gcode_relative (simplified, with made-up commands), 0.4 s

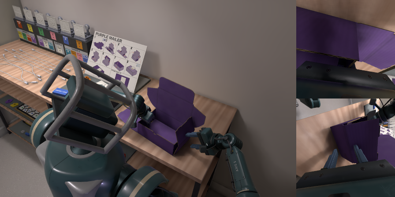R 466 -157 942, 6 81 -58, 4 58 81, 50. L 483 107 880, 42 -2 -91, 3 100 0, 2. Base. Camera -213 -426 1726, 62 48 -61, 62 -78 2

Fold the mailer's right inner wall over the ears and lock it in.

T1 G91 G1 X1.7 Y39.7 Z2.2 A-4.2 B-0.9 C1.2 S50.0
T2 G91 G1 X0.0 Y0.0 Z0.0 A0.0 B0.0 C0.0 S0.4
